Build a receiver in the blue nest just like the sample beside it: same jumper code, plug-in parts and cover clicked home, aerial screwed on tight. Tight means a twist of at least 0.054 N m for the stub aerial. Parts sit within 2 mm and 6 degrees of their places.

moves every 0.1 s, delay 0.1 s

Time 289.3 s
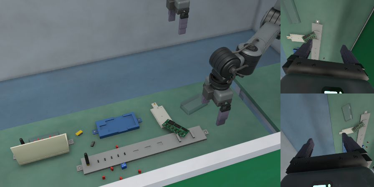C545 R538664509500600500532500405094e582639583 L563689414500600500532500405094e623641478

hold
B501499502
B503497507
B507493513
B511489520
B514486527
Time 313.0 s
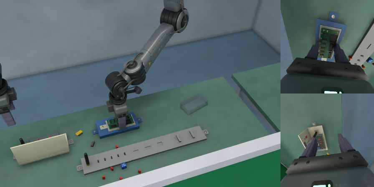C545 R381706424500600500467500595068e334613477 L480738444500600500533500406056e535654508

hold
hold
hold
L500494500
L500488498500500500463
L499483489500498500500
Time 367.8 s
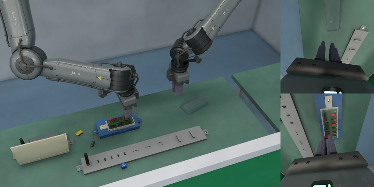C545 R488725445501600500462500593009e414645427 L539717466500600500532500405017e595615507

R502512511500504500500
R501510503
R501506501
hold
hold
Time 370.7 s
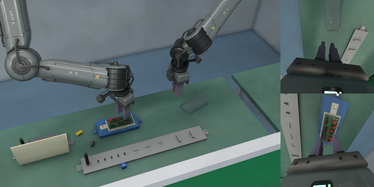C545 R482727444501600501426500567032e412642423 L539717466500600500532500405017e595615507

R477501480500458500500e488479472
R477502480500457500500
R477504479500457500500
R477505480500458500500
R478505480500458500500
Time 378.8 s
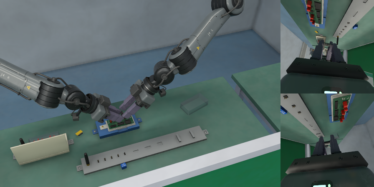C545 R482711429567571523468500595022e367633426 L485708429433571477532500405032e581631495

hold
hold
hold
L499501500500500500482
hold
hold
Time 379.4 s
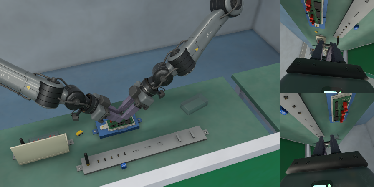C545 R482711429567571523467500595022e367633426 L484708429433571477532500405032e580632494

hold
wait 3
L500500500
L501500500500500500490
hold
hold
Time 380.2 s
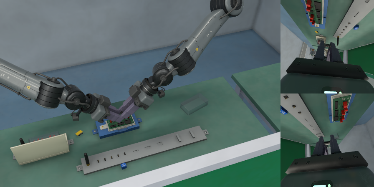C545 R482711429567571523468500595022e367633426 L484708429433571477532500405022e580631495

L500500499
hold
hold
hold
R500500501500500500509
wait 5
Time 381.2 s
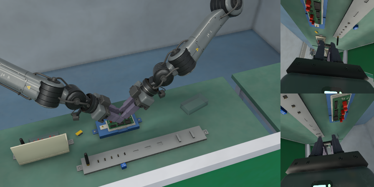C545 R482711429567571523468500595031e367633426 L484708429433571477532500405022e580631494

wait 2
R496495498
R490489496
R485485494500499500500
R481484494499497501500
R476488494498490504500 L502498501500498500500
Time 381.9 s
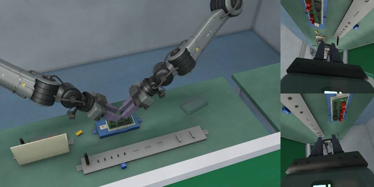C545 R478707427567571523467500594031e363630425 L484708429433571477532500405022e580631495

R471493494497481506500 L504497502501496498500
R466496492495471509500 L505501502503488494500
R459499491492464511500 L503506502505478490500
R457501490490461511500 L500511504507470488500
R456503489488460510500 L499515506510466486500
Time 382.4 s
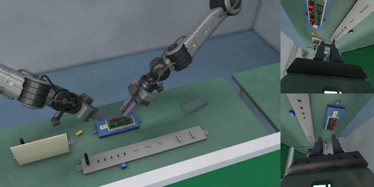C545 R464703424548579537437501578031e364621414 L486709430441575471545501411022e580633499

R457503487486459508500e516484476 L498518508513464487500
R458503486485459507500e512477475 L496521510515463489500
R460503485485459504500e507472477 L494523512516463490500
R463503485485460501500e499477486 L493523512517463492500
R467503486485460499500e491485496 L492521511518463496500
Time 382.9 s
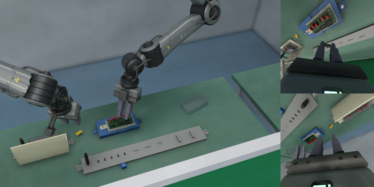C545 R439705416503595532400501505031e370610401 L484719435487594468593501464022e562645505

R474503488485461497500e486490503 L493519512518464498500
R481502490487463494500 L495516511516468500500
R486502492489466493500 L496513507513474502500
R491501494492475495500 L497512504508484502500
R495500497495485497500 L499511502504493500500
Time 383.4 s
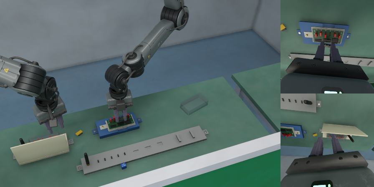C545 R425706410497600505422501438031e361603403 L481729440500600496597501526022e533654513

R500500498498493498500 L501508499
L500505499
hold
hold
hold
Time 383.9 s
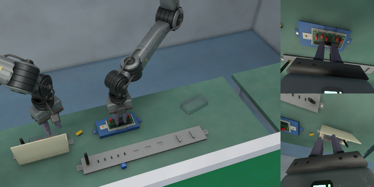C545 R424706409500600500431500427031e358602404 L480733441501600500595499532022e530654512

L500503499500499501500
L501506499
L501506499
L500504499
hold
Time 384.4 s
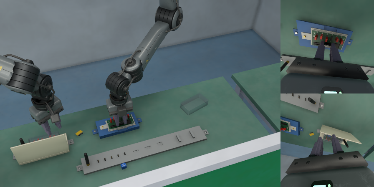C545 R424706409500600500431500427031e358602404 L481735440500600500595500533022e530654512

hold
L500504500
L500507500
L500508500
L500509500
R499500500 L500510500
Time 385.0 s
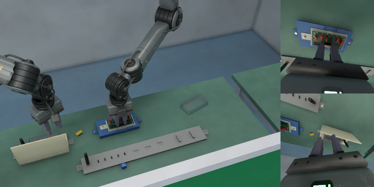C545 R424706409500600500431500427031e358602404 L481735440500600501595500533022e529654511

hold
hold
hold
L500504500
L501499500
L501498500
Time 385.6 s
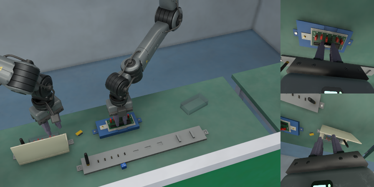C545 R424706409500600500431500427031e358602404 L481735440500600500594500533022e529654512

hold
L500499499
hold
hold
hold
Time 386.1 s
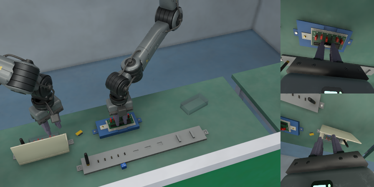C545 R424706409500600500431500427031e358602404 L481735440500600500595500533022e530654512

L500501500
L500502500499500500510
L500502499500500500508
hold
hold
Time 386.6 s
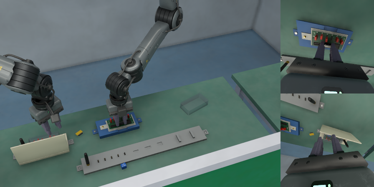C545 R424706409500600500431500427031e358602404 L481735440500600500595500533022e530654512

hold
hold
hold
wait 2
R501495501500500500503 L500494500
R503491504 L500487500499501500500
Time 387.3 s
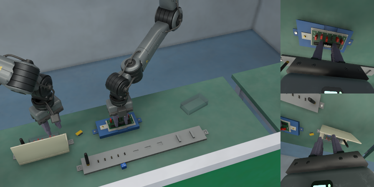C545 R424706409500600500431500427031e358602404 L481735440500600500594500533030e530654512

R508497511 L503482500497505499500
R514507519 L508479499494512498500
R519521526 L515475496490522498500
R522534529 L520472493485530499500
R522541529 L523470493483534501500
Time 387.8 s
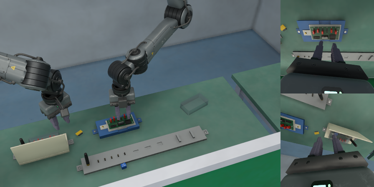C545 R430710418500600500431500427034e363607403 L485723439500599487600501508030e540653513

R520543527 L524470493482536503500e562475501
R515542522 L523471493482536505500e561469502
R512538516 L523472494484536507500e556466505
R507530509 L519475495485537510500
R503521504 L515478497486537513500
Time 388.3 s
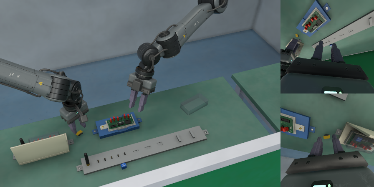C545 R439733431499600501431500427034e376623407 L498707435474589463582500442030e572638515

R500513501 L511482498488536515500
R500507500 L508486500491533514500
L505490500494525511500
L503494500497516508500
R499500500 L501497500499508505500
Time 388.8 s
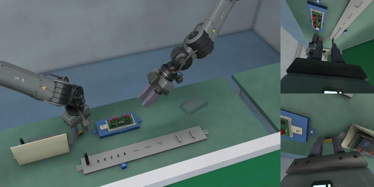C545 R440738431500600500431500427034e379626409 L503699435436572475536500407030e588625512

hold
hold
L499501500
hold
hold
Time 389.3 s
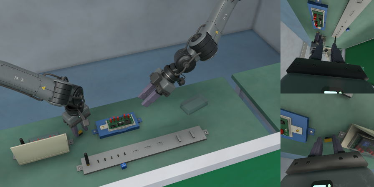C545 R440738431500600500431500427034e379626409 L503698436433570477532500405030e588624510

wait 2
L499501500
hold
L500500500
hold
R501502499
R503505498499500499500
R504508497
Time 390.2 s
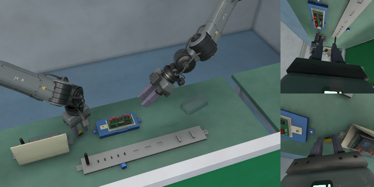C545 R440738431500600500431500427034e379626409 L503699436433570477532501405030e588624510

R502510498
R501509499
R501506500
R500503500
hold
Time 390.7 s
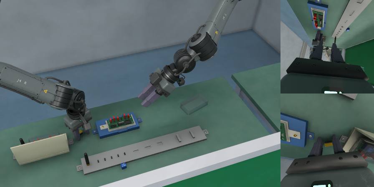C545 R441743430501600500431500427034e381628410 L503699436433570477532501405030e588624510

hold
R500500500500500500483
hold
hold
hold
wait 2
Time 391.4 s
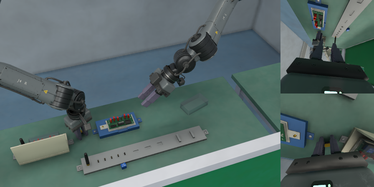C545 R441743430501600500431500427020e381628410 L503699436433570477532501405030e588624510

hold
hold
R500495500500500500497
R501489500501502501500
R504485500503510503500
R510483500505519505500
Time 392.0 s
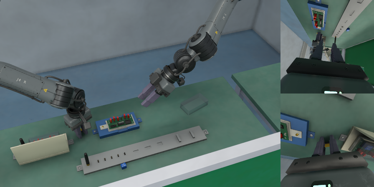C545 R441740430499600501429500430019e380627409 L502699436433570477532501405030e588624510

R517480501509528506500
R522478501512535506500
R527477501514538505500
R530478502516540504500 L499500499500500500507
R532479502516540502500 L494499498
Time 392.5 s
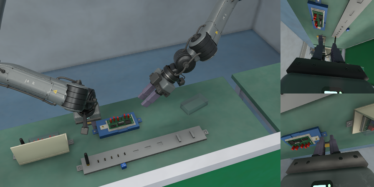C545 R451729430496598520403501475019e387630410 L503699435433570477532501405030e588624510

R534479501516540499500 L487498496
R533481500515540496500 L476496493
R531482499514540494500 L467494489
R528484498513540492500 L466493489500500499500
R526487496512540490500 L470494490
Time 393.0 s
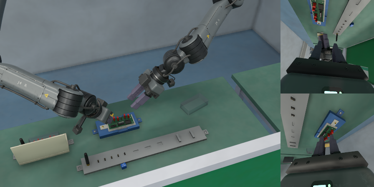C545 R471717431529586542417500556019e384633414 L491696431433571477532500405037e583629506

R523489496510538488500 L479497493
R518491496507534488500 L488498496
R512494497504525491500 L495499499
R507496497502516494500
R504498498500508497500
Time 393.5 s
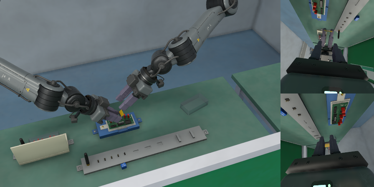C545 R480712429563573527461499592019e369637430 L483695429433571477532500405037e578634500

hold
R500500500
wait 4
L500499499
hold
hold
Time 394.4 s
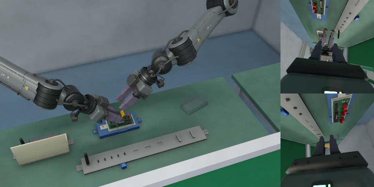C545 R481712428567571523468500595019e367637433 L483695429433571477532500405037e578634500

hold
L503506501
L505514502
L507521503
L507524502
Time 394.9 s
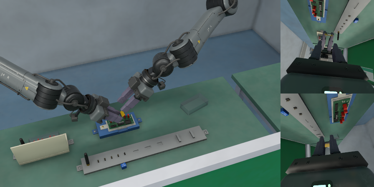C545 R481712428567571523468500595019e367637433 L484699429433571477532500405037e578634501

L504520502
L500513500
L499506500
hold
L500500500
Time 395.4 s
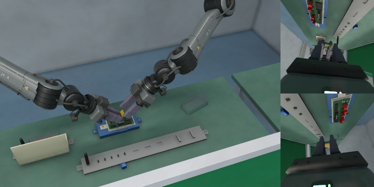C545 R481712428567571523468500595019e367637433 L485707430433571477532500405037e576636502

hold
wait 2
L498501499499500500500
L496503498499500500483
hold
L499501499
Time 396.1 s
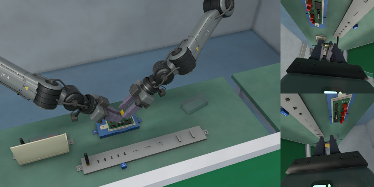C545 R481712428567571523468500595019e367637433 L484707429433571477532499405037e575637502

hold
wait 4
R500500501500500500509 L500500500500500500490
hold
hold
hold
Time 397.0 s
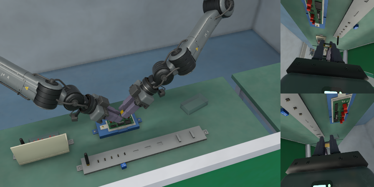C545 R481712428567571522468500595019e367637433 L484708429433571477532500405027e575637502

hold
hold
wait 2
R495495498
R490489496
R484485494500501501500
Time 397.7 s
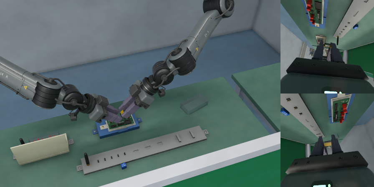C545 R480710428567571522468501595028e366637433 L484707429433571477532500405027e575637502

R478484492500504502500 L501500500
R469488488499513506500 L503498501500498499500
R461493483498523512500 L504496502500496498500
R455497482499530516500 L501500503503488494500
R451500480500535519500 L499505501505478490500
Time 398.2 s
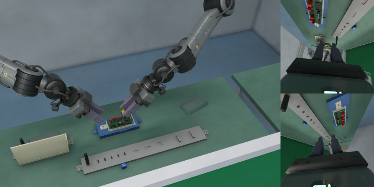C545 R466704422562578509487500599028e353628435 L485707430435572475535499406027e576636503

R448503481503537520500e484484504 L495510501508470488500
R448503482506537519500e491489498 L494514503510465487500
R451503483509536518500 L491517504512463487500e463522507
R455504487511536517500 L488520507515463488500e458522498
R464503490512536515500 L487521508516464491500e454520492
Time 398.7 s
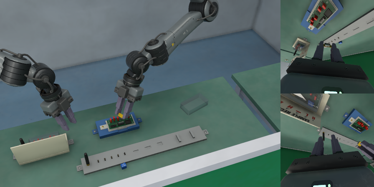C545 R436705412523596485558499581028e345621437 L482714431476590463584500445027e563644511

R472503493513534513500e524515482 L485522508517464493500e453518490
R481502496512527509500e520507477 L486521508518464496500
R487501498509518506500e513499479 L487518508518465498500
R493501500506509504500e507498487 L489516508516468500500
L492514506513473502500
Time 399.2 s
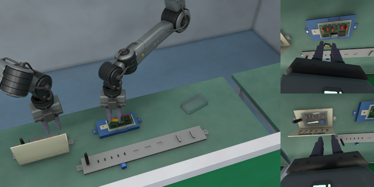C545 R424706409501600499590500544028e353624429 L475725436501599489599500510027e536654508

L496513503508483502500
R501500501500500500500 L498512502504492501500
L500509500
L500506500
hold
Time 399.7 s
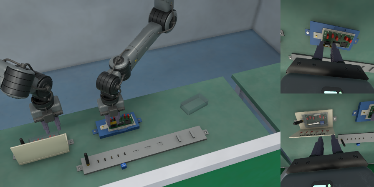C545 R424706409500600500590500543028e354624427 L473731437500600500595500532027e524654509

L500500500500500500500
hold
L500500499
hold
L500503500
L501506500
L501506500
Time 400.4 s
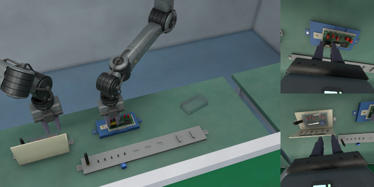C545 R424706409500600500590500543028e354624427 L473732437500600500595500532027e523654509

L500504500
hold
hold
L500507500
L500510500
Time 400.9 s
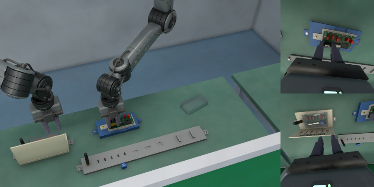C545 R424706409500600500590500543028e354624427 L473733437500600500595500532027e523654509

L500510500
hold
hold
L501504500
L501499500
L500498500
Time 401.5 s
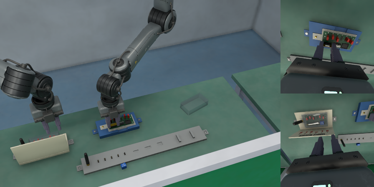C545 R424706409500600500590500543028e354625428 L473734437500600500595500532027e523654509

hold
hold
hold
L500501500
L500502500500500500510
L500501499500500500508
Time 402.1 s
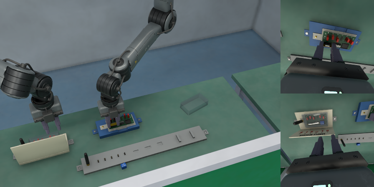C545 R424706409500600500590500543028e354624427 L473733437500600500595500532027e523654509

hold
L501501500
hold
hold
hold
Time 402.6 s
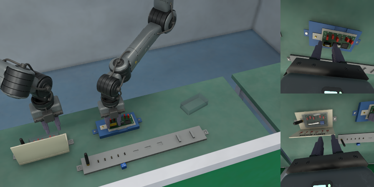C545 R424706409500600500590500543028e354624427 L473734437500600500595500532035e523654509

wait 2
L500493500
L500487500
L500491500
Le505500496
hold
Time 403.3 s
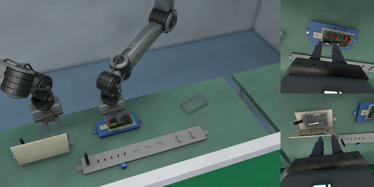C545 R424706409500600500590500543028e354624427 L473730437500600500595500532035e524654509

L501499499500500500497e506500495
L501495495
L505489485
L507488471500498500500
L512493455500497500500
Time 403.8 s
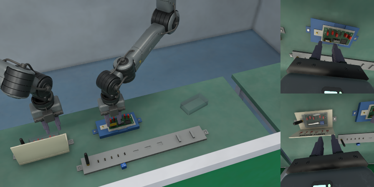C545 R424706409500600500590500543028e354624427 L474728434500600500595500532035e525654506

L515499444500496500500
L516503441500496500500
L516507444500496500500
L515511449500496500500
L512513460499497500500e497487458
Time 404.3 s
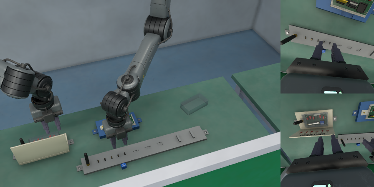C545 R424706409500600500590500543028e354624427 L482728405500600500592500539032e517652486

L508514473499498500500e500488468
L504513486500498500500e499492480
L501509495
L500504499
hold
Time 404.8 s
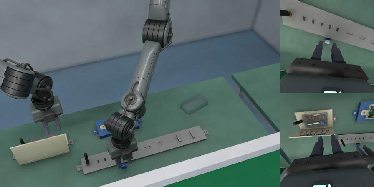C545 R424706409500600500590500543028e354625427 L486734392500600501590500543032e516647470

hold
L500505501499501500500
L500509501
L500511501500501500500
L500509499500501500500e502495491
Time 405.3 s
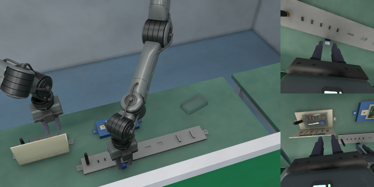C545 R424706409500600500590500543028e354624427 L486737392500600500591500542032e516646470

L500507500
L501504500
hold
hold
L500500500500500500479
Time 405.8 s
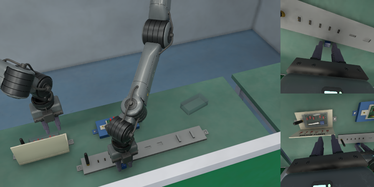C545 R424706409500600500590500543028e354624427 L486740392500600500591500541032e516645467

hold
hold
hold
hold
hold
